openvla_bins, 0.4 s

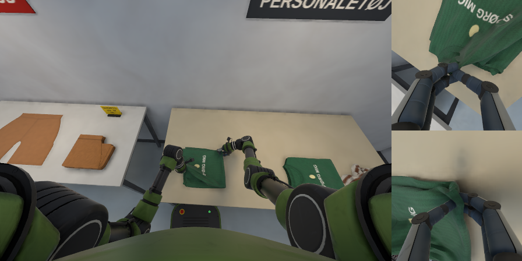R 193 176 1047, -33 49 81, 94 21 26, 0, tips 0 -8 142, 12 9 145, -12 9 145. L -84 219 888, 3 19 98, 31 93 -19, 0, tips 0 1 140, 12 -6 144, -12 -1 143. Base. Head 0 57. Camera 1809, 0 -54 -84

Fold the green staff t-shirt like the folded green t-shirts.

128 128 128 128 128 128 0 128 128 128 128 128 128 128 128 128 117 148 134 121 126 123 0 128 128 128 128 128 128 128 128 128 128 128 128 128 128
